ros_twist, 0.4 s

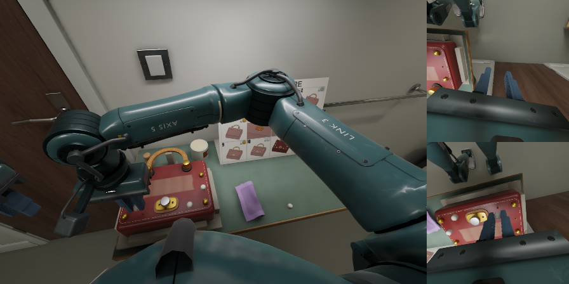R 293 137 137, 0 0 -100, -1 100 0, 14. L 306 350 173, 0 1 -100, 16 99 1, 30. Base. Head -10 43. Camera 111 -15 481, 72 -13 -68, -18 -98 0

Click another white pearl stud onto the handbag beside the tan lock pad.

right_twist: {linear: {x: 0.000, y: 0.000, z: -0.054}, angular: {x: 0.00, y: 0.00, z: 0.00}}
right_gripper: {position: 0.000}
left_twist: {linear: {x: 0.000, y: 0.000, z: 0.000}, angular: {x: 0.00, y: 0.00, z: 0.00}}
left_gripper: {position: 0.030}
cmd_vel: {linear: {x: 0.000, y: 0.000}, angular: {z: 0.000}}
head: {pan: 0.00, tilt: 0.00}
